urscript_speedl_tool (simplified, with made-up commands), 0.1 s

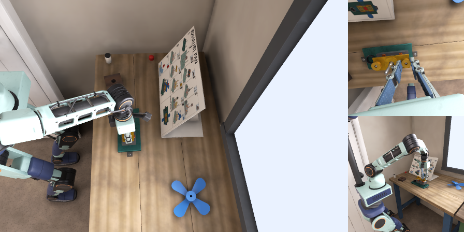R -109 947 412, 1 100 0, 27 0 -96, 27. Base. Camera 1058, 7 88 47, 100 -8 0

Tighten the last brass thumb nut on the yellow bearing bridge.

speedl(in_tool([0.000, 0.000, 0.000, -0.01, -0.01, 1.85]), a=5)
rq_move(211)
set_base([0.000, 0.000, 0.00])
